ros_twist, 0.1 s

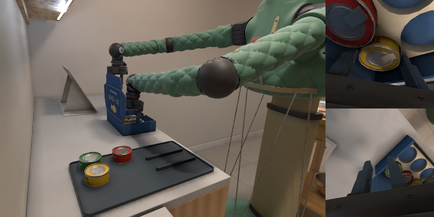R 803 -383 1022, -3 12 -99, -93 35 7, 28. L 780 -102 884, 19 33 -92, -86 51 0, 75. Base. Camera 904 800 1204, -30 -92 -25, -95 30 5

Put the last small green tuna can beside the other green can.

right_twist: {linear: {x: 0.000, y: 0.000, z: 0.000}, angular: {x: 0.00, y: 0.00, z: 0.00}}
right_gripper: {position: 0.028}
left_twist: {linear: {x: -0.004, y: 0.003, z: 0.005}, angular: {x: 0.00, y: 0.00, z: 0.00}}
left_gripper: {position: 0.071}
cmd_vel: {linear: {x: 0.000, y: 0.000}, angular: {z: 0.00}}
